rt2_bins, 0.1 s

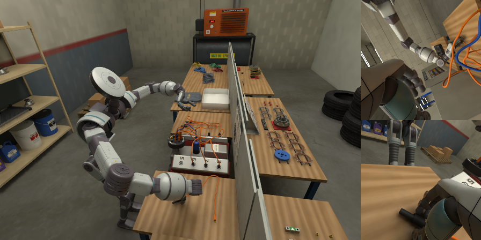R 625 -309 20, -9 -4 -100, -63 78 3, 34, tips 22 31 153, 34 86 155, 9 85 154. L 645 212 452, 86 -49 -15, 49 87 0, 44, tips 21 -26 153, 34 -91 154, 9 -91 154. Base. Camera 810 -1121 1148, -16 84 -52, 99 16 -4

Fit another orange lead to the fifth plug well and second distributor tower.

0 128 128 129 128 128 128 182 128 128 128 128 126 128 128 127 129 128 128 128 128 128 128 160 128 128 128 128 128 128 128 128 128 128 128 128
